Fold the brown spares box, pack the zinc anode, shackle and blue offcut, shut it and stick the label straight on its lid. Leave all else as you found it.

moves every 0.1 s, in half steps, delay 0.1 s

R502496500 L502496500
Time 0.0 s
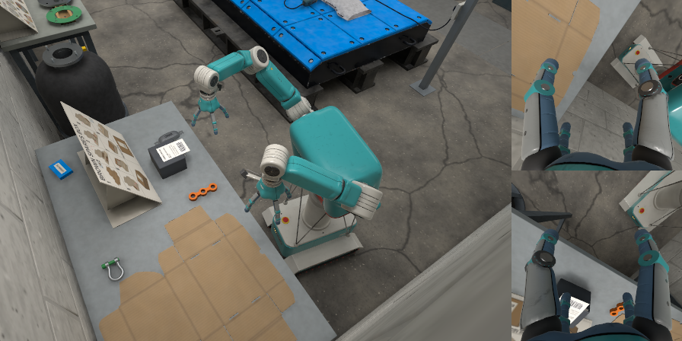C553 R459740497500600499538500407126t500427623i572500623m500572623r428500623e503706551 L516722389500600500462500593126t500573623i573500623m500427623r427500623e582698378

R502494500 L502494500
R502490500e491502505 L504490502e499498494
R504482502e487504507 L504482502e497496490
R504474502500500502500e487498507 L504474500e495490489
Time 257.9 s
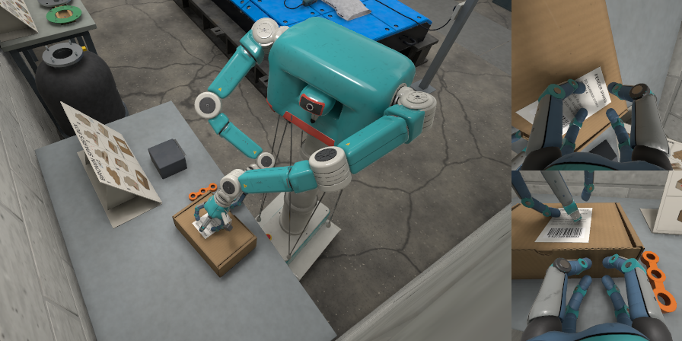C553 R477760410431538438473565570026t500481623i521500624m500520623r480500623e461703477 L466747383455587481469464412046t500530623i530500623m500470623r470500623e552665381

L526510527
L525508529
Rt500490503 L527508529i509500503
L526508527
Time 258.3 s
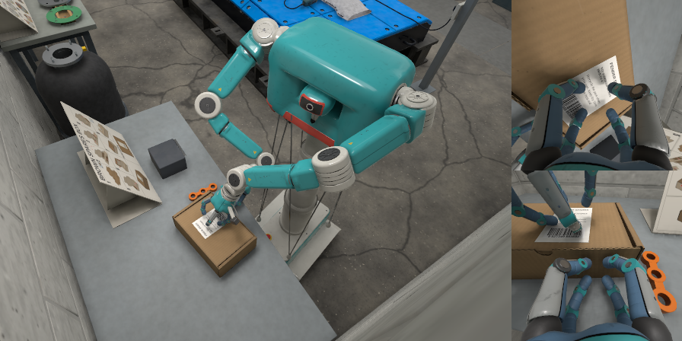C553 R477760410431538438473565570026t500481623i521500624m500520623r480500623e461703477 L470747388455587481469464412047t500530623i530500623m500470623r470500623e553663379

L526508527
Ri502500500 L524510524i509500502
L517508514
Ri501500500
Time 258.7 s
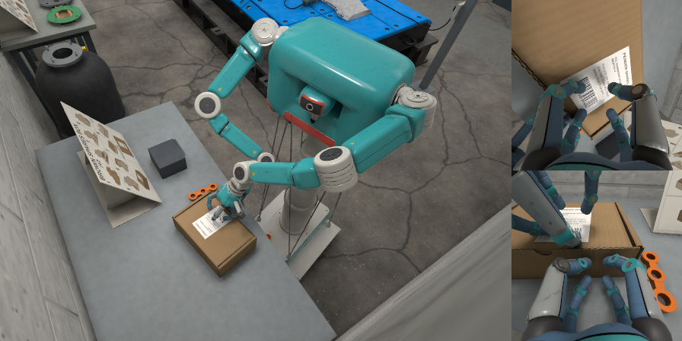C553 R477760410431538438473565570026t500480623i521500624m500520623r480500623e461703477 L474747393455587481469464412048t500530623i530500624m500469623r470500623e553661378

Rt500490502 Lm500497500
Ri498500500 L504508502
R498494496 L504504502
R509492511t500491503 L506486503i509500501m500498500
R518490526 L508466499m500499500
R517482534t500501500 L513450489i502500500m500502500
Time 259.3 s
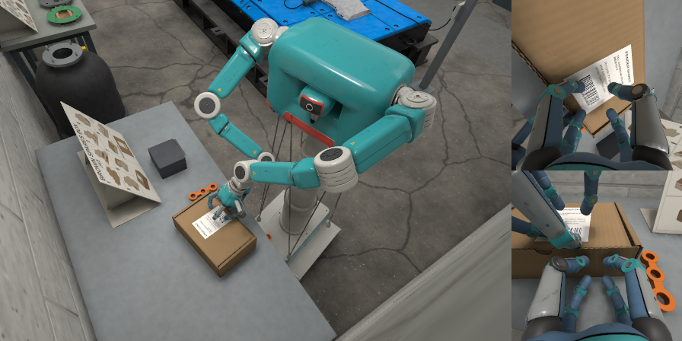C553 R478760412431538438473565570034t500472625i520500624m500520623r480500623e461703477 L475746393455587482468465412050t500530623i536500625m500467623r470500623e554659376

R506472539t500507498 L524446482i494500499m500503500
R492456541t500508498 L539446472i493500499
R481440546 L550442461i494500499
R477432550t500503499 L554440457
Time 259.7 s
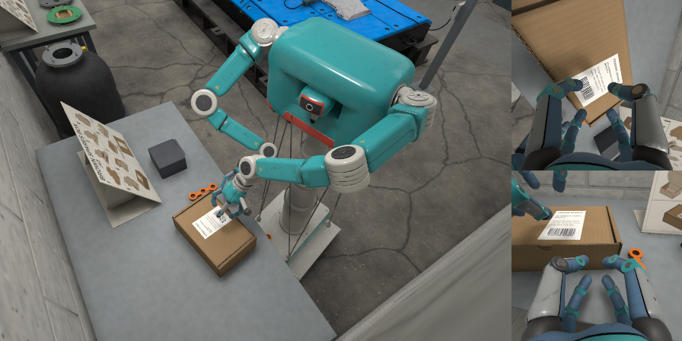C553 R478754419431538438473565571030t500477624i520500624m500520623r480500623e457701480 L480736389455587482469465412047t500530623i533500624m500469623r470500623e559651371

R477430552 L554440459i498500499e556442463
R475428554 L554440459
R475430552 L550446463
R478438544 L537460471
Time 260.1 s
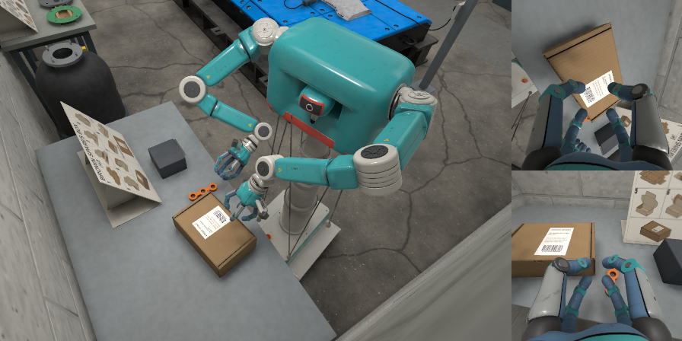C553 R473739431431538438473565571027t500480623i520500624m500520623r480500623e447692487 L492723379455587482469465412047t500530623i530500623m500470623r470500623e572639362

R485454535 L522474484
R492474519 L511486493
hold
R500498500
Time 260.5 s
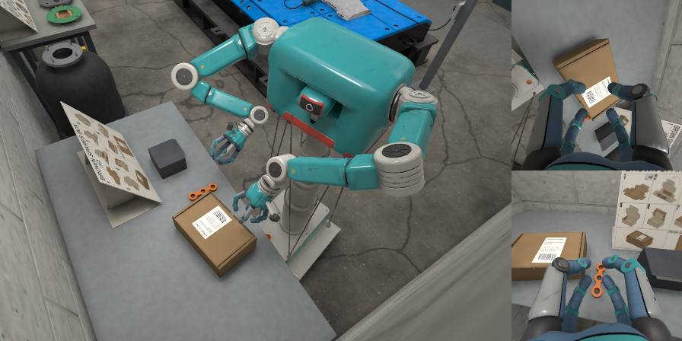C553 R469729438431538438473565570027t500480623i520500624m500520623r480500623e442685493 L497717375455587482469465412047t500530623i530500623m500470623r470500623e579634359

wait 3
R502498502
hold
R502500502
hold
